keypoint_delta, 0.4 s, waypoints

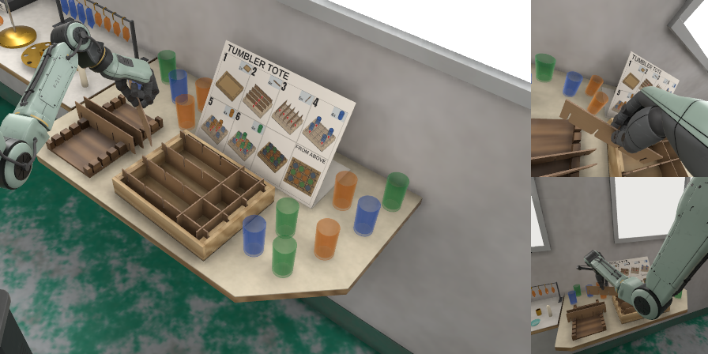R -300 979 1227, 3 100 3, 95 -4 32, 0, tips 19 47 148, 31 64 150, 8 65 149, -13 52 68. Base. Camera 1160, 3 72 70, 100 -3 0

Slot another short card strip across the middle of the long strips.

R557500428503501508514499489t501512496i499493497m500495498r500500500 B500500500
